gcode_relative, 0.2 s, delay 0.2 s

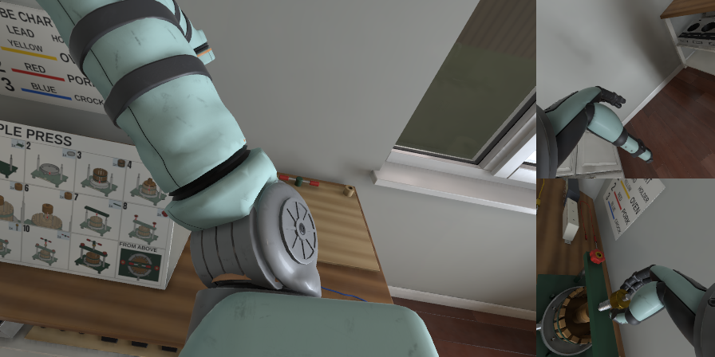R 340 -654 1052, -1 0 -100, 66 -75 -1, 34, tips 13 16 104, 18 63 105, 3 63 105. L 395 397 1072, 0 0 -100, -100 0 0, 81, tips 13 10 103, 18 -89 104, 3 -89 105. Base. Head -85 38. Camera 86 -85 1344, -3 -79 -62, -98 -9 17

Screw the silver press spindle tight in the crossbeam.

T1 G91 G1 X0.5 Y0.2 Z-0.4 A-0.1 B-0.1 C21.5 S34.4
T2 G91 G1 X0.1 Y-0.3 Z0.1
